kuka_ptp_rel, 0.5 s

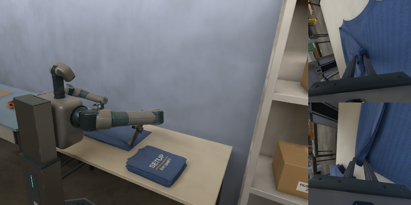R joints 86 37 -107 92 -60 101 -42, 453 -242 831, -71 -7 -71, 70 7 -71, 30. L joints 88 36 -111 77 -55 101 -47, 516 271 831, -70 -7 -71, 71 7 -71, 30. Torso joints 652. Base. Camera -666 -1124 1664, 81 49 -32, 53 -84 5

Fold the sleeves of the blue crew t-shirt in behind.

R: PTP_REL {A1 0.51, A2 -0.83, A3 -0.40, A4 -1.73, A5 0.45, A6 0.42, A7 -0.98}
L: PTP_REL {A1 -0.06, A2 -0.81, A3 0.21, A4 -2.03, A5 0.03, A6 0.90, A7 -0.92}
